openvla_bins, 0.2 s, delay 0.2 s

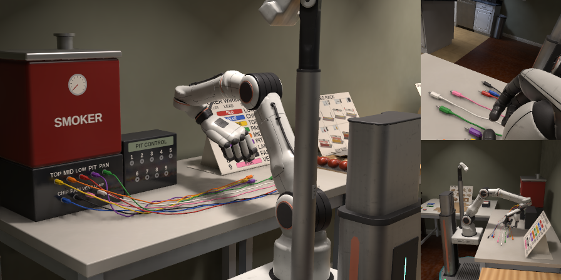R 110 77 2022, 31 86 41, 73 6 -68, 5, tips 24 47 154, 25 86 157, 9 61 105, -14 57 94, -31 55 85. Base. Camera 522, 0 -98 -18

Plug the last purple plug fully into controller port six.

131 146 133 129 138 128 10 128 128 128 128 128 128 128 128 128 128 128 128 128 128 128 128 128 128
